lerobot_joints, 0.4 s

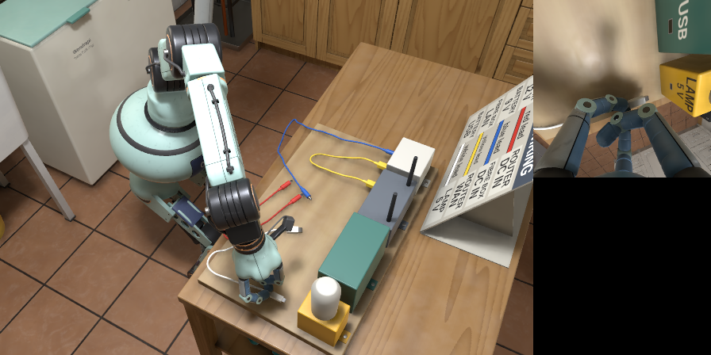R joints 44 35 64 20 64 -5, 496 -403 909, 23 2 -97, 69 -71 15, 8, tips 0 1 137, -18 -10 95, -10 11 137. Torso joints 132. Base. Camera 767 -814 1825, -35 55 -76, 86 51 -3
{"j1.pos": 43.6, "j2.pos": 34.7, "j3.pos": 64.3, "j4.pos": 19.7, "j5.pos": 64.4, "j6.pos": -4.6, "grip.pos": 6, "thumb_x.pos": 0.0, "thumb_y.pos": 0.7, "thumb_z.pos": 137.4, "index_x.pos": -17.8, "index_y.pos": -10.0, "index_z.pos": 95.5, "middle_x.pos": -9.6, "middle_y.pos": 11.3, "middle_z.pos": 136.9, "t1.pos": 131.8, "forward.pos": 0.0, "left.pos": 0.0, "turn_left.pos": 0.0}

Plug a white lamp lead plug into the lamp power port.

{"j1.pos": 42.1, "j2.pos": 37.9, "j3.pos": 59.0, "j4.pos": 19.3, "j5.pos": 65.5, "j6.pos": -3.5, "grip.pos": 6, "thumb_x.pos": 0.0, "thumb_y.pos": 11.7, "thumb_z.pos": 128.0, "index_x.pos": -17.9, "index_y.pos": -10.0, "index_z.pos": 95.5, "middle_x.pos": -3.5, "middle_y.pos": 1.9, "middle_z.pos": 132.3, "t1.pos": 131.8, "forward.pos": 0.1, "left.pos": 0.0, "turn_left.pos": 0.0}
